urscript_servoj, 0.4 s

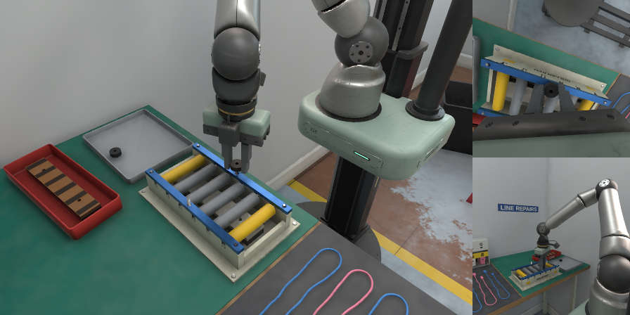R joints 58 36 72 126 -46 52 -162, 431 4 83, 0 0 -100, -43 90 0, 24. Torso joints 461. Base. Camera 786 392 539, -52 -57 -64, -73 68 -1
servoj([1.0104, 0.6333, 1.2590, 2.2043, -0.8100, 0.8994, -2.8308])
rq_move(199)
set_torso([0.461])
set_base([0.000, 0.000, 0.0000])

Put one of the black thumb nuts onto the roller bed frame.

servoj([0.9946, 0.6423, 1.2374, 2.2103, -0.8281, 0.8842, -2.8177])
rq_move(254)
